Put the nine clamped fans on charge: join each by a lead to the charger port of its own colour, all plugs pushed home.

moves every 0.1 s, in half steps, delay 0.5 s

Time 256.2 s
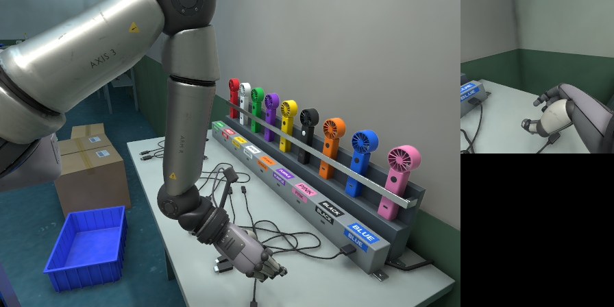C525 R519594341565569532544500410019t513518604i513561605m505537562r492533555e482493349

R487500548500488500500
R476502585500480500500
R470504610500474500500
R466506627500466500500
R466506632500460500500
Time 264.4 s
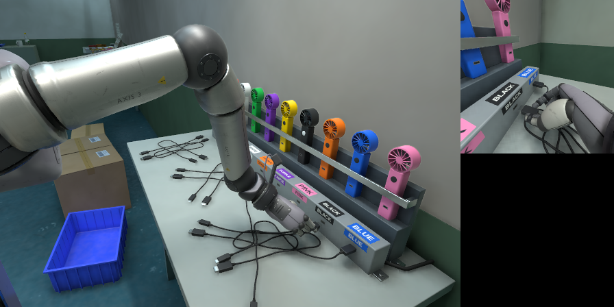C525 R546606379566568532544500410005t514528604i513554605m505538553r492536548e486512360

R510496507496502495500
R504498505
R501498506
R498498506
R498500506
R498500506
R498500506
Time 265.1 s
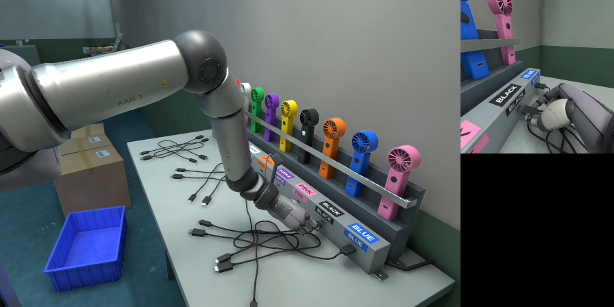C525 R548606380569567530542497409005t514528604i513554605m505538553r492536548e486514361

R497500508
Rt501508497i502490497
Rt501510497i502489497m500500499r500500499
Rt500512496i502487496
Rt500513495i502486495
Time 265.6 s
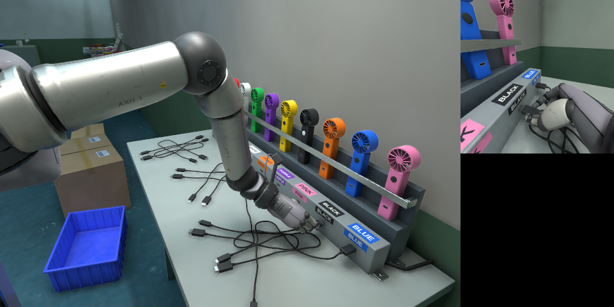C525 R547606381569567529542497409005t513528604i513554605m505538554r492536548e485515362

Rt500515495i503484495
Rt500515494i503483494
hold
R500498503
R503498502500504500500
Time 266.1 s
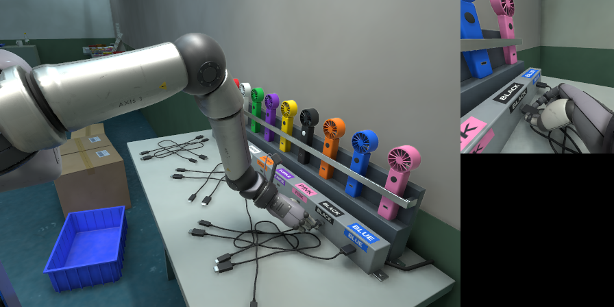C525 R547606382569567529542497409005t514529604i513554605m505538553r492536547e485515362

R506496502500506500500
R507496500500508500500
R507498500500506500500
hold
hold
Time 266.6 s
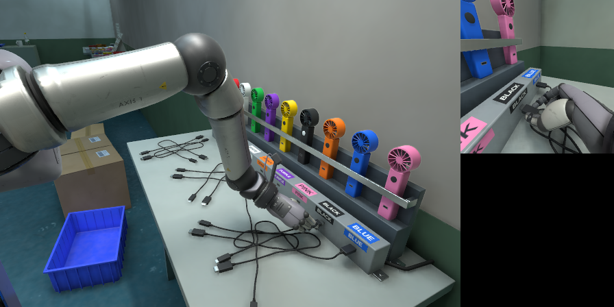C525 R547606382569567529541497409004t514529604i513554605m505538553r492536547e485515362

hold
Rt504522491i504476490
R506500502503502500500t505525489i505473488
Rt505526488i505472487
R508498506504502501500
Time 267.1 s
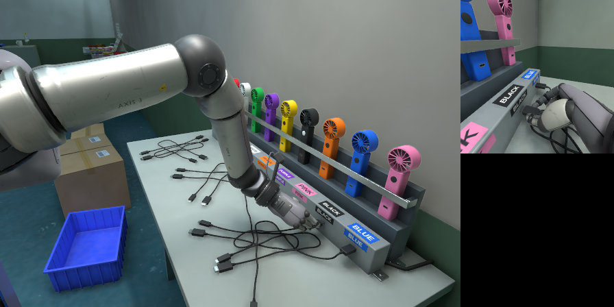C525 R548606382570567526538497408004t512529604i513554605m505538553r492536547e485515362

R510500507503502502500
R512500507505502504500
R514500508506504502500
R516500509506504502500
R516502509
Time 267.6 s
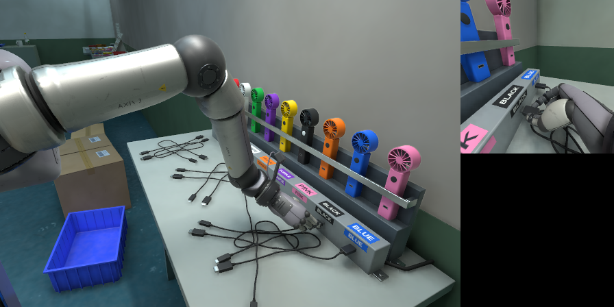C525 R548605382570566527537498407003t512530604i513554605m505538553r492536547e486515362

R516502509504502501500
R516502509
Rt508525488
hold
hold
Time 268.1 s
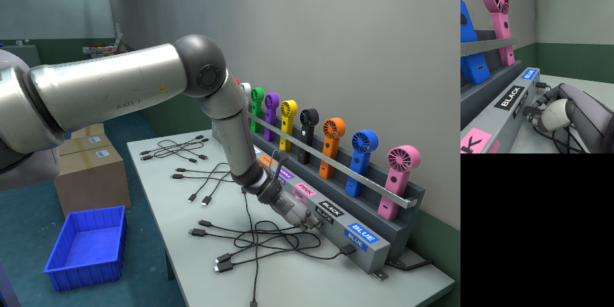C525 R549605382569567527534502406003t511530603i513554605m505538553r492536547e486516361

R515504506500498500500
R517504508
R518504509
R518506509498498499500
R518506509
R518504509
hold
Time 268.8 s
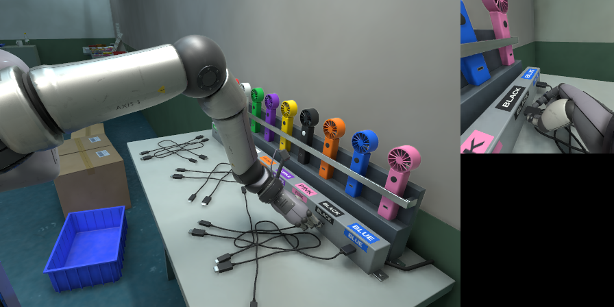C525 R549605382569567527534503406003t511530603i513554605m505538553r492536547e486516361

hold
Rt509525488i505473488
hold
hold
R514500508
